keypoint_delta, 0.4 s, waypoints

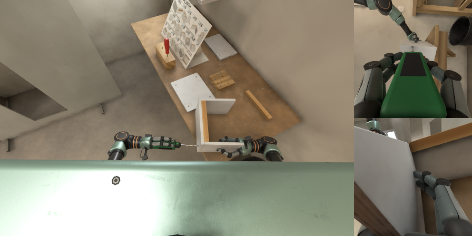R 206 706 176, -100 1 -3, -2 21 98, 6, tips 0 -13 145, 12 7 145, -12 12 146. L -25 686 180, 100 1 -8, -1 100 -1, 35, tips 0 26 144, 12 -27 146, -12 -26 146. Base. Camera 786, 0 91 42, 100 0 0

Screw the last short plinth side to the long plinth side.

R489502500500500507500498496t500534479i500479488m500472485 L515499500500485502500514501t500458475i500533487m500534485 B500500500
